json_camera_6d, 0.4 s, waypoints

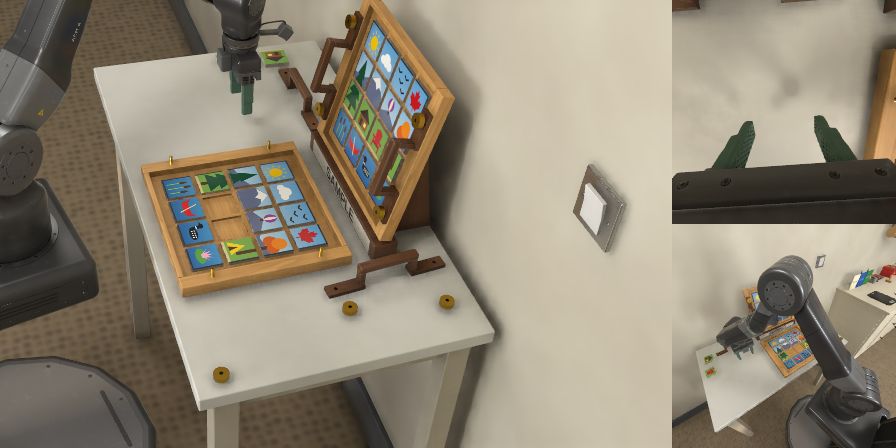R -189 -253 1958, -7 74 67, 36 64 -68, 66. Base. Camera 2019, 8 -74 -67
{"arm": {"position": [-0.189, -0.253, 1.958], "rotation": [0.932, -0.192, 0.308, 0.357, 0.641, -0.680], "gripper": 0.066}, "base": [0.000, 0.000, 0.000]}

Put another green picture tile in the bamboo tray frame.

{"arm": {"position": [-0.218, -0.354, 2.067], "rotation": [0.929, -0.195, 0.316, 0.364, 0.646, -0.671], "gripper": 0.066}, "base": [0.000, 0.000, 0.000]}
